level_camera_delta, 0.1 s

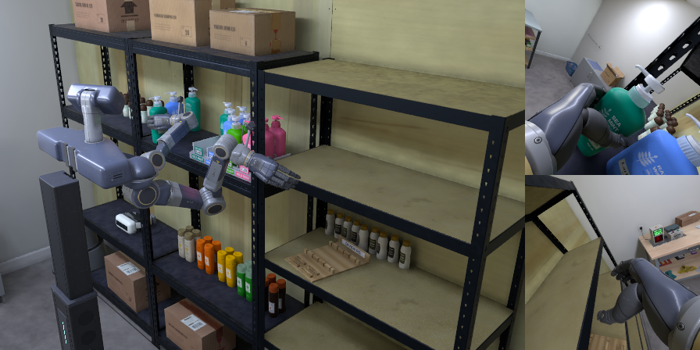R 92 651 1661, 80 48 35, 40 0 -92, 77, tips 15 0 124, 21 93 125, 4 92 126, -13 93 122, -27 93 108. L -516 704 2556, -32 22 92, 94 0 33, 81, tips 16 1 125, 21 -94 126, 4 -95 125, -13 -96 122, -27 -95 107. Base. Camera 1139, 0 37 93, 100 0 0

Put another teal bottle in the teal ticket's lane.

R499500500500500500501t500500500i500501500m500501500r500501500l500501500 L499500500500500500485t502453494i499523500m500511500r501506501l500501501 B500500500
